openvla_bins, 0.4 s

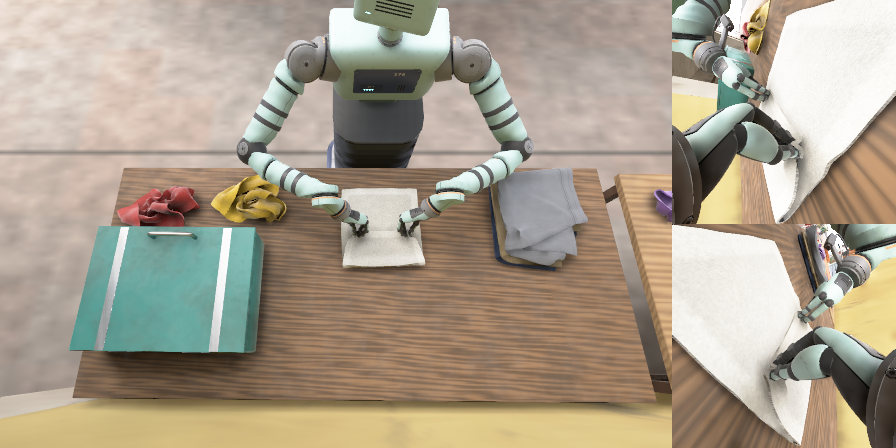R 67 27 1169, 0 63 77, 100 3 -3, 0, tips 12 33 106, 18 45 106, 5 46 107. L 228 27 1168, 0 70 72, 100 -2 1, 0, tips 13 -30 105, 18 -42 105, 4 -44 106. Base. Camera 1135, -1 -33 -94

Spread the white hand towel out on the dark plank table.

127 128 129 128 128 128 0 126 116 136 129 137 133 128 135 131 129 129 128 128 128 128 0 127 139 135 129 118 133 128 121 131 128 128 128
